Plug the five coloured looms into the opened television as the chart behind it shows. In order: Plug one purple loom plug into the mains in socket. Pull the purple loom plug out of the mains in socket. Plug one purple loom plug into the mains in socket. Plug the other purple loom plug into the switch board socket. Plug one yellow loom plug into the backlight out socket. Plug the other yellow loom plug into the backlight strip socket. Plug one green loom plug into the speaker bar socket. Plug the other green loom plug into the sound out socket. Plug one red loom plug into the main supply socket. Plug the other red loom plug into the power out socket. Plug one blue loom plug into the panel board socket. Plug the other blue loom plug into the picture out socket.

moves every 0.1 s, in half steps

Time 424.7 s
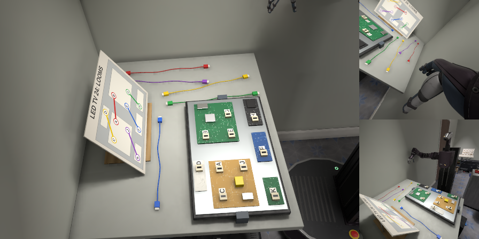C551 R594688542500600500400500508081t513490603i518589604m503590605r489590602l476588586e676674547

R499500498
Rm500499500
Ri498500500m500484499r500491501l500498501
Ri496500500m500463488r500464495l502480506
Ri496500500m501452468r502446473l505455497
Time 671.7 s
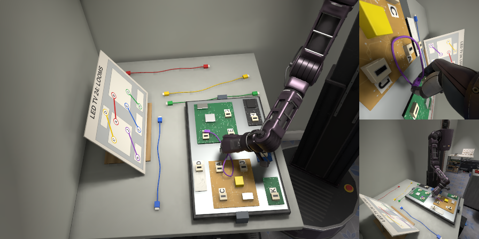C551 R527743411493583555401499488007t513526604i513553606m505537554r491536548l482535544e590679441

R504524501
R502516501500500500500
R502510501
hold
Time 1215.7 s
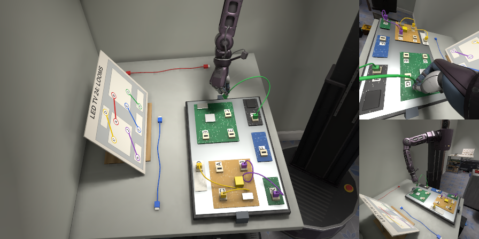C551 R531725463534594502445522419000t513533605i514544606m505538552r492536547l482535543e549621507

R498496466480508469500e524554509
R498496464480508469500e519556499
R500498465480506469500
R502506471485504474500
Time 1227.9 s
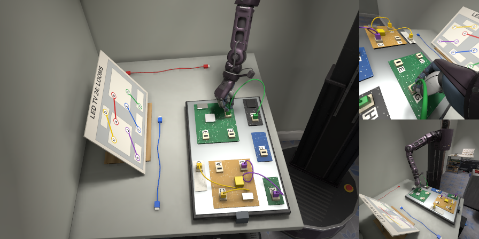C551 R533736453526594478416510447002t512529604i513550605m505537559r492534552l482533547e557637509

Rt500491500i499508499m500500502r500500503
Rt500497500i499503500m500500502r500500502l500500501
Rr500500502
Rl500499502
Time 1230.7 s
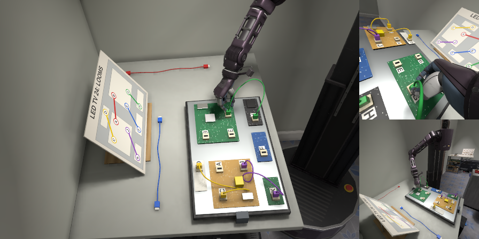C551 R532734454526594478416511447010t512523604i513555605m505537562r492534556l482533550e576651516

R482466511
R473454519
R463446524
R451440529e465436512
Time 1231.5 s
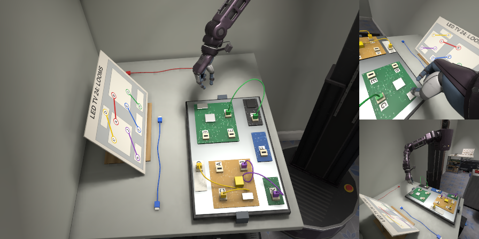C551 R510713466524594475413509452010t512523604i513555605m505537562r492534556l482533550e567634520

R411472519493534504500
R405478517494542507500e468496476
R406480520500544508500e454474472
R406478528507544511500
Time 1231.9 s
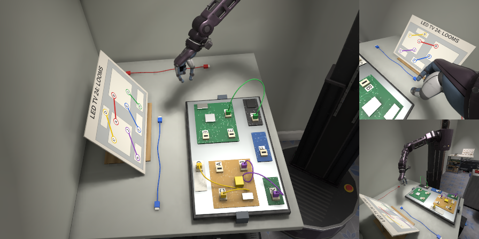C551 R490709470511594467402504479010t512523604i513555605m505537562r492534556l482533550e560632515

R419476540515540511500
R435474556522536511500
R460478571527536508500
R486484588525538508500
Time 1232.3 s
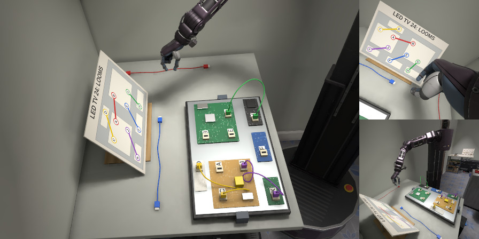C551 R477704483498598480400499505010t512523604i513555605m505537562r492534556l482533550e555626512

R508492597520540508500
R524500599515542511500
R529504592510544509500
R531506585504546507500
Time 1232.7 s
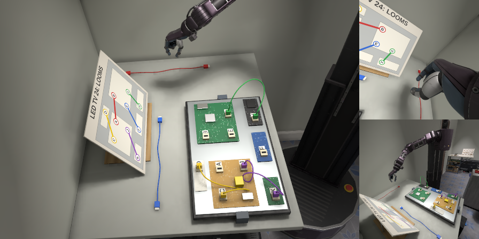C551 R481704503488599491406492534010t512523604i513555605m505537562r492534556l482533550e566634519

R530508574502546507500
R529510569501546504500
R528510565499546504500e522522503
R529512563499546502500e517518499
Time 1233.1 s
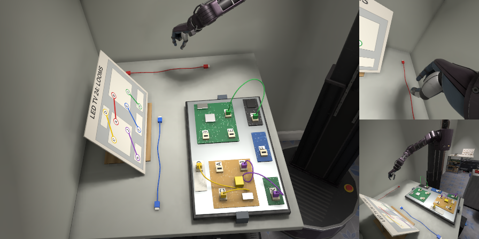C551 R486706518482598496423489563010t512523604i513555605m505537562r492534556l482533550e574641521

R530510559500546500500
R531510555499546498500
R536510555499548496500
R539510551500546494500
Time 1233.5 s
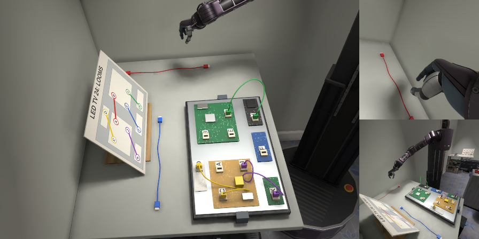C551 R493709531484599500448491585010t512523604i513555605m505537562r492534556l482533550e577645520

R546510549498546491500
R551510545497544489500e499498502
R558510536498542485500e496492505
R565512532497540482500e501494504
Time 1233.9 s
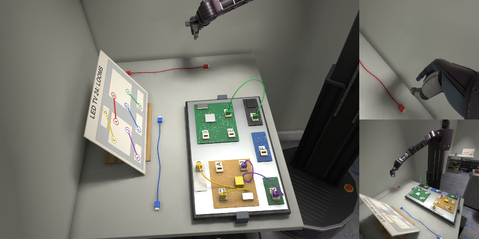C551 R504711540493600502476496597010t512523604i513555605m505537562r492534556l482533550e578645521

R563516521497534482500
R555526512496526484500
R536530505497518489500
R518526501
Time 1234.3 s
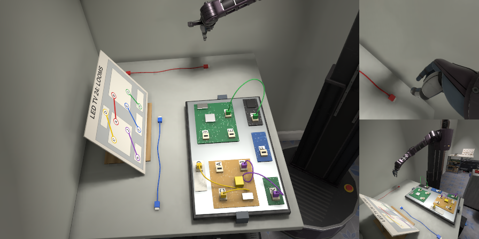C551 R514717543502600500493500600010t512523604i513555605m505537562r492534556l482533550e579647520

R507518498501502496500
R501508496501500498500
hold
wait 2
R501500498
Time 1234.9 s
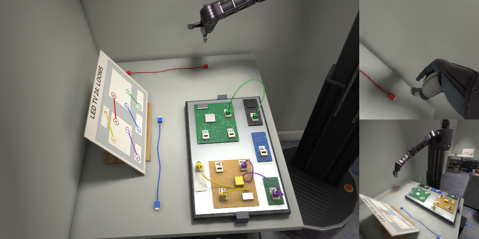C551 R514718543503600500493500600010t512523604i513555605m505537562r492534556l482533550e578648519

R501512498e498514501
R501528496e498530501
R501542496e498544499
R501550498e495548494
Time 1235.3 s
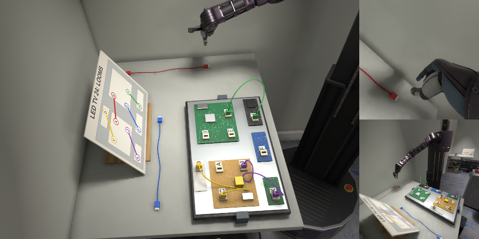C551 R514724543503600500493500600010t512523604i513555605m505537562r492534556l482533550e578653519

R502556499e496552493
R501546496e497548495
R501544496e497546497
R501544496e497544497
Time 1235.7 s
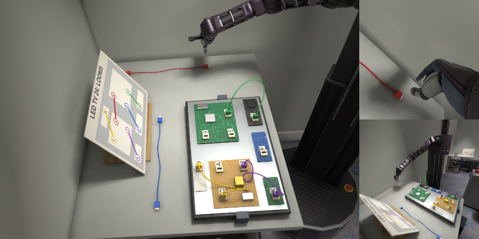C551 R514735543504600500493500600010t512523604i513555605m505537562r492534556l482533550e578663519

R501540498e496542499
R501538498e498542499
R501540498e498544499
R501536496e499542502
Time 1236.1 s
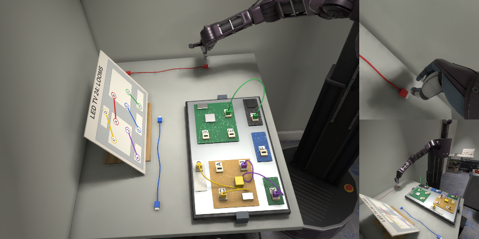C551 R514744543503600500493500600010t512523604i513555605m505537562r492534556l482533550e578672519

R501526496e501534504
hold
hold
hold
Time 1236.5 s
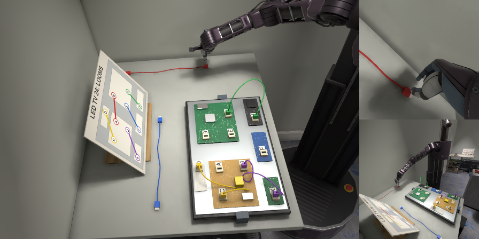C551 R514747543503600500493500600010t512523604i513555605m505537562r492534556l482533550e578676520

hold
hold
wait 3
R495506494
R490514491e479502487
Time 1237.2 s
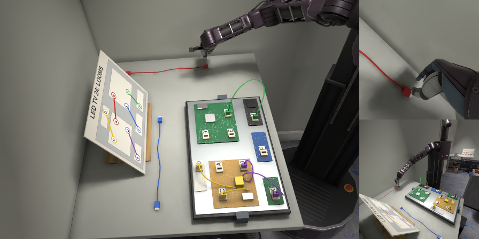C551 R514748543504600500493500600010t512523604i513555605m505537562r492534556l482533550e578677519

R484526485e467502479
R482534484e465510471
R487534488
R494530492
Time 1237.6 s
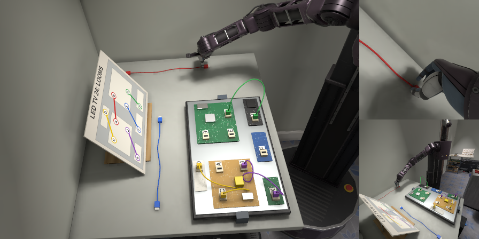C551 R511754541504600500493500600010t512523604i513555605m505537562r492534556l482533550e572678514

R499520496
R501510496
hold
R502500499
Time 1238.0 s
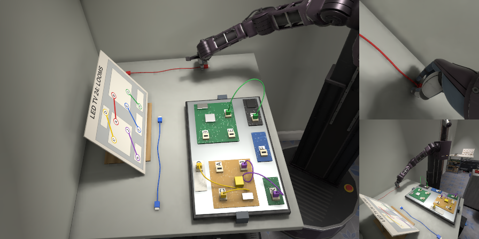C551 R511757540503600500493500600010t512523604i513555605m505537562r492534556l482533550e571680512

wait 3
Rt500504500i500496500
hold
Rt500504500i500496500
Rt500504500i501495500
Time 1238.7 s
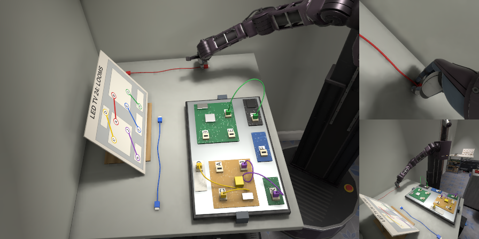C551 R511757540503600500493500600005t513527604i513552605m505537562r492534556l482533550e571680512

Ri501495500
Rt500504500i501495500
Rt500504500i500495500
Rt500504500i500495500
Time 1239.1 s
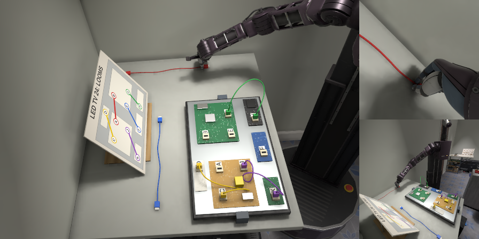C551 R511757540503600500493500600000t513531604i514548606m505537562r492534556l482533550e571680512

Rt500504500i501494499
Rt500504500i501493498
Rt500505500i501493498
Rt500506500i501494498
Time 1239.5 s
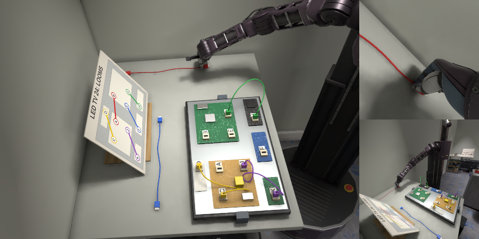C551 R511757540503600500493500600000t513533605i514546606m505537562r492534556l482533550e571680512

Rt500505498
Rt501512495i503486495m500499499r500500498l500500499
Rt502519492i504479491m500500497l501500498
Rt502522491i504478490r500500497
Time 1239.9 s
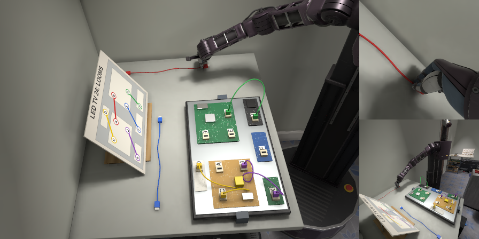C551 R511757540503600500493500600000t514532605i515545606m505537561r492534554l482533549e571680512

Rm500500497l501501498
Rm500500497r500500498l501500498
Rr500500498
Rm500500497r500500498l500500498
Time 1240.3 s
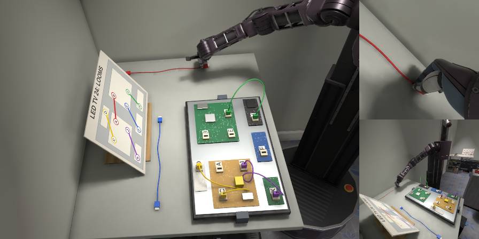C551 R511757540503600500493500600000t513533605i514545606m505537557r492534552l483533546e571680512

Rr500500498l500500498
Rm500500498r500500498
R505496497m500500498r500500498l500500498
R510490495m500500498r500501498l500501499
R523486486500496500500m500501498l500501499
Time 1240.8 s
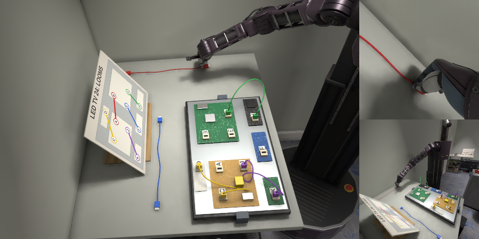C551 R511756540504600500493500600000t513533605i514545606m505537554r492534549l482533544e572680513

R538482478500494500500
R553486470500490500500r499501499l500501499
R563488463500486500500
R565492463500480500500e560486537
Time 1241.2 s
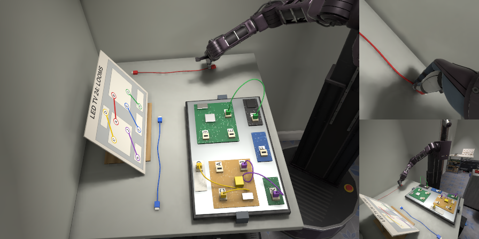C551 R521754535503600501486500599000t513533605i514545606m505538553r491535548l482535543e583678521

R562496469500476500500r500501499e555482533
R557498478500470500500
R553500485500464500500
R551500490501460498500
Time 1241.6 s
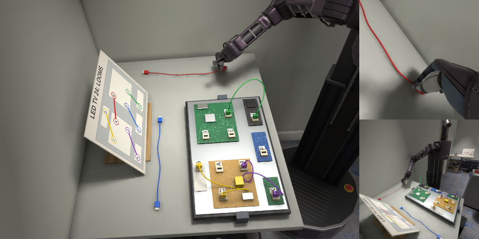C551 R533753530503600502466499594000t513533605i514545606m505538553r492536547l482535543e595674528

R546500493501460498500e560488516
R537500501498460499500e569502506
R529502507498460499500e571508501
R524502511500458500500e561506500
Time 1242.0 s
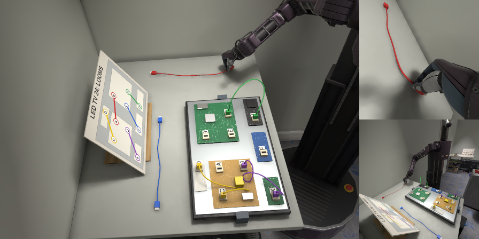C551 R541753531503600502440500580000t513533605i514545606m505538553r492536547l482535543e608672530

R519502512500458500500e553502497
R516502515499460502500e547500497
R516504517499460502500e540498498
R517506520502460501500e532496499
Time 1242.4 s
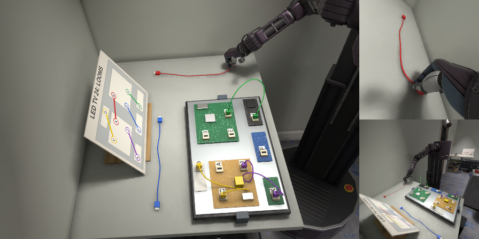C551 R545754534502600502420500560000t513533605i514545606m505538553r492536547l482535543e618673530

R515508521502462501500e521494500
R509510519500468500500e508494500
R506510516500476500500e502496501
R503506509500488500500e500502500
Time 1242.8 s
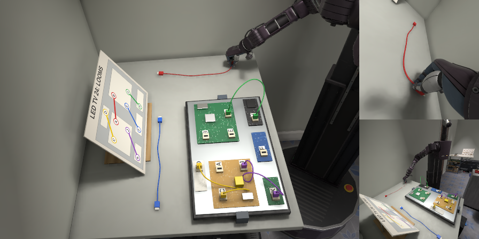C551 R547756539501600503408500539000t513533605i514545606m505538553r492536547l482535543e621671530

R501504502500496500500e501506498
R500502500
hold
hold
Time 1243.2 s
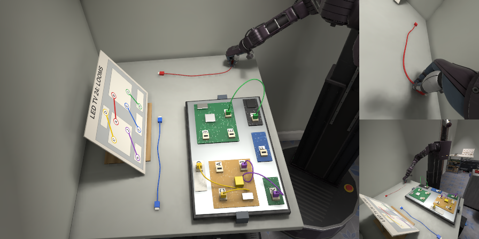C551 R547757540501600503407500538000t513533605i514545606m505538553r492536547l482535543e621672529

hold
hold
Rt502521491
Rt501514494i503486494m500499502r500500501l500500501
Rt500501498i500499498m500500505r500499503l501499504
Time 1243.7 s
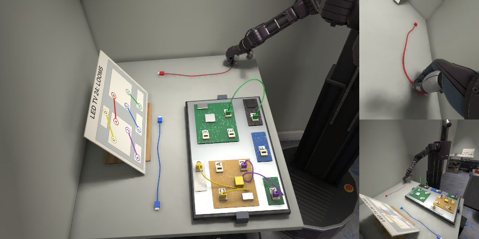C551 R547757540501600503407500538000t515533605i516545606m505537554r492536548l482535543e621672529

Rt499492499i498509499m500499508r500498507l501497505
Rt497490499i496511499m500499507r500499504l501498506
Rt498489500i497511500m500500505
Rt500495500i499505500m500500502r500500502l500500502
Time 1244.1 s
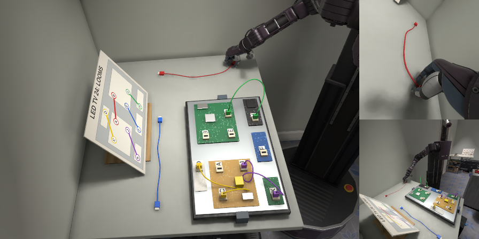C551 R547757540501600503407500538011t512523604i513556605m505537562r492534553l483533549e621672529

Rt500499500r500499502
Ri500499500r500500502l500500501
Rr500500502
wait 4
R501492496
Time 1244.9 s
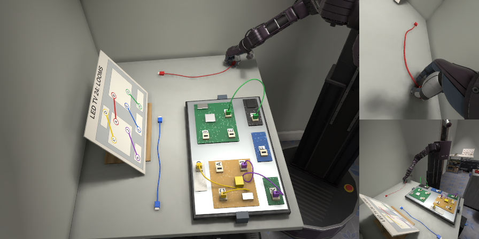C551 R547757540501600503407500538010t512523604i513555605m505537562r492534556l482533550e621672529

R501484496e508496500
R499472496505500497500e513500498
R499464496511504493500e514506494
R496464493518508489500e510518488
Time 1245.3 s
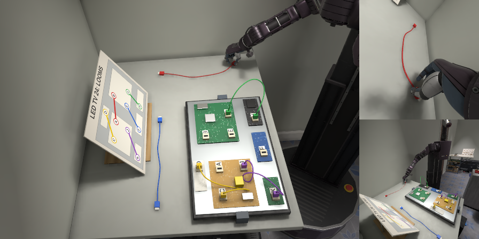C551 R547752539504600507408501539010t512523604i513555605m505537562r492534556l482533550e624672529

R497470491526512485500e500534479
R495478490530514482500e490550470
R494486492531514480500e481558465
R494494492532514478500e467552469
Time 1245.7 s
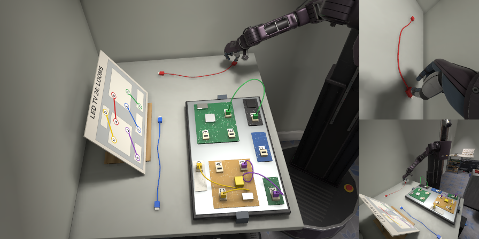C551 R546747539517595525412503547010t512523604i513555605m505537562r492534556l482533550e623681523

R496500493534516479500e456538478
R496502493533516481500
R492500493532514483500e465564442
R493498496530512482500e481614371
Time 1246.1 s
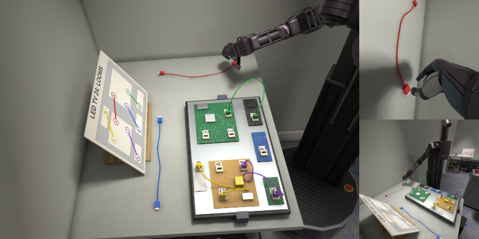C551 R545747539532584543418503557010t512523604i513555605m505537562r492534556l482533550e615690517

R500504494527514481500e477614347
R505508491527514479500e463576372
R500506494529512480500e456546405
R499504496526510483500e460528432
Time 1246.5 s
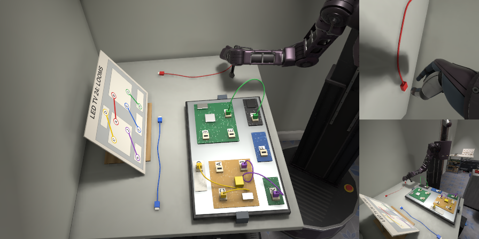C551 R545747538548570553424502565010t512523604i513555605m505537562r492534556l482533550e609708491

R499502496520508489500
R501502496512504493500e482506478
R501500498
hold
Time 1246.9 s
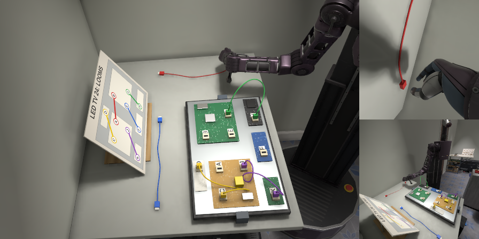C551 R545748538554561558427500568010t512523604i513555605m505537562r492534556l482533550e605710484

hold
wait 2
R501506498
R499516498e491504487
R498530499e487506475
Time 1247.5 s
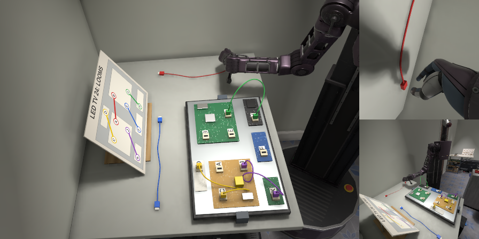C551 R545749538553561558427500568010t512523604i513555605m505537562r492534556l482533550e605710484

R500538500e486506471
R505536504e490504478
R509528505e495502488
R509518505e499500496
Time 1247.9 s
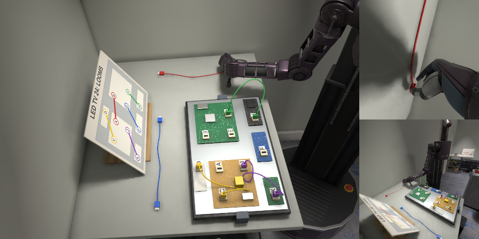C551 R546756539554561558427500568010t512523604i513555605m505537562r492534556l482533550e603711479

R505508504
R502502501
hold
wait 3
Rt500504500i500496500
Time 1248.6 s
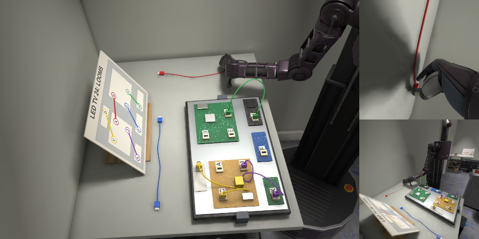C551 R546758540553562558427500568010t512523604i513555605m505537562r492534556l482533550e603711479

hold
Ri500496500
Rt500504500i500495500
hold
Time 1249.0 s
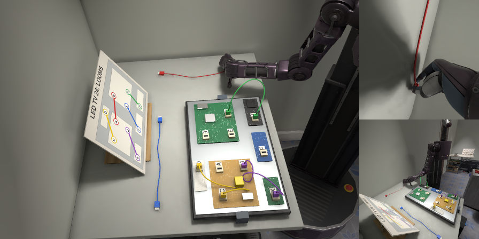C551 R546758540553562558427500568003t513528604i513550605m505537562r492534556l482533550e603711479

Rt500503500i501495500
Rt500504500i501495500
Ri501495500
Rt500504500i500495499
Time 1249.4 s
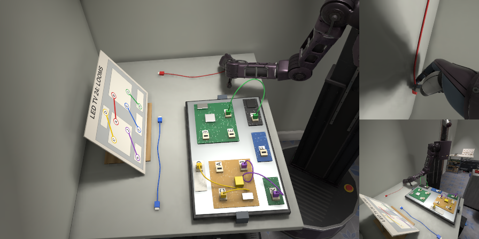C551 R546757540553562558427500568000t513531605i514545606m505537562r492534556l482533550e603711479

Rt500504500i501495499
Rt500505500i501495499
Rt500506500
Rt500507499i501493498
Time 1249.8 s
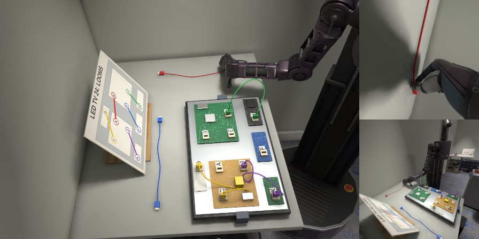C551 R546757540553562558427500568000t513533606i514545606m505537562r492534556l482533550e603711479

Ri500494498
Rt501513495i502486495m500500499r500500498l500501499
Rt502519492i504479491m500500497l500500498
Rt502522491i504477490r500500497l501500498
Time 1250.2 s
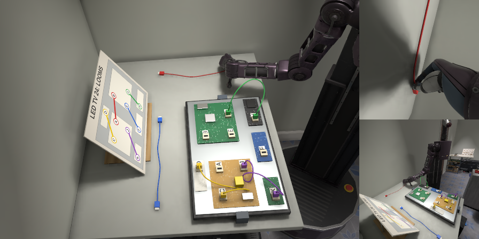C551 R546757540553562558427500568000t513533605i514545606m505537560r492534554l482533549e603711479

Rm500500497l501500498
Rm500500497r500500498l501500498
Rr500500498l500500498
Rm500500497r500500498l500500498
Rr500500498l500500498
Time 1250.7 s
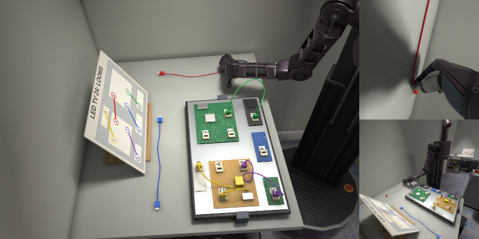C551 R546757540553562558427500568000t513533605i514545606m505537557r492534551l482533546e603711479

R501496498m500500498r500500498
R501490496m500500498r500500498l500500498
R499480496m500500498r500501498l500501498
R497472495m500501498e500502487
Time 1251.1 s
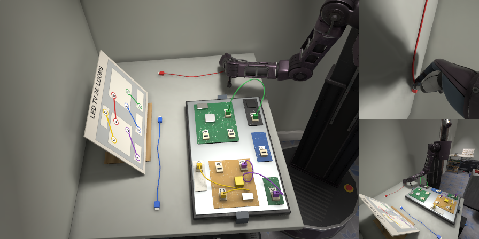C551 R546756539553562558426500568000t513533606i514545606m505537554r492534549l482533544e603711479

R497468495e495504475
R498468493r499501499l500501499e492506470
R497474495e493504475
R499484496e493502481
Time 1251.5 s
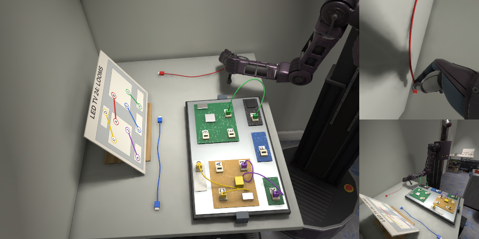C551 R545750539553562558426500568000t513533605i514545606m505538553r491535548l482534543e602712474

R501492498r500501499l500501500e495500490
hold
hold
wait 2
R497494497
